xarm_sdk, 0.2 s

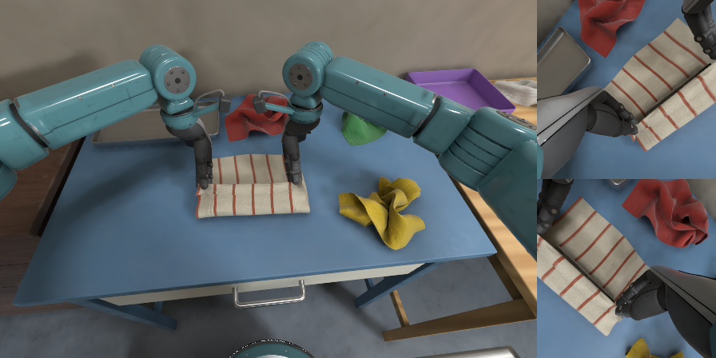R 492 -95 822, -69 0 -72, 72 0 -69, 0, tips 15 38 126, 22 49 125, 4 47 126. L 496 98 826, -69 0 -72, -72 0 69, 0, tips 17 -41 126, 24 -51 126, 4 -47 125. Base. Head -6 54. Camera 179 -7 1261, 58 -6 -81, -10 -99 0
right.set_servo_cartesian([492.3, -94.8, 822.0, -136.1, -0.1, 90.0])
right.set_gripper_position(0)
right.move_thumb(14.9, 38.0, 125.7)
right.move_index(21.7, 49.0, 125.1)
right.move_middle(4.3, 47.1, 125.7)
left.set_servo_cartesian([496.5, 97.7, 825.8, 136.2, 0.0, -90.3])
left.set_gripper_position(0)
left.move_thumb(16.6, -40.6, 126.0)
left.move_index(24.0, -51.4, 126.1)
left.move_middle(4.3, -47.2, 125.2)
base.move(0.0, 0.0, 0.0)
head.move(-5.8, 54.3)

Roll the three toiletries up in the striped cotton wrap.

right.set_servo_cartesian([497.9, -95.0, 815.3, -135.2, -0.3, 90.0])
right.move_thumb(16.5, 52.2, 121.2)
right.move_index(20.5, 42.6, 122.8)
right.move_middle(4.6, 44.4, 124.3)
left.set_servo_cartesian([502.7, 98.2, 818.3, 135.2, 0.2, -90.3])
left.move_thumb(16.5, -61.8, 118.1)
left.move_index(19.8, -37.2, 120.1)
left.move_middle(4.7, -41.4, 122.0)
base.move(0.1, 0.1, 0.0)
